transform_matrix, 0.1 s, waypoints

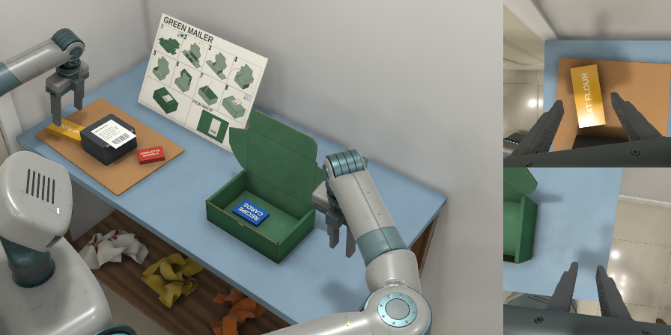R 657 -146 164, 14 2 -99, 20 -98 1, 32. L 446 777 94, -9 22 -97, 93 35 -1, 81. Base. Camera -82 -721 1237, 47 57 -67, 77 -64 0
right matrix: 0.970 0.199 0.136 0.657 0.198 -0.980 0.021 -0.146 0.138 0.007 -0.990 0.164; gripper: 0.032
left matrix: -0.342 0.935 -0.094 0.446 0.909 0.355 0.221 0.777 0.240 -0.010 -0.971 0.094; gripper: 0.081
base: 0.000 0.000 0.000

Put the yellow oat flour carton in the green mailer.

right matrix: 0.970 0.198 0.143 0.657 0.196 -0.980 0.030 -0.147 0.146 -0.001 -0.989 0.164
left matrix: -0.327 0.941 -0.089 0.444 0.912 0.339 0.230 0.786 0.247 -0.006 -0.969 0.078
base: 0.000 0.000 -0.001
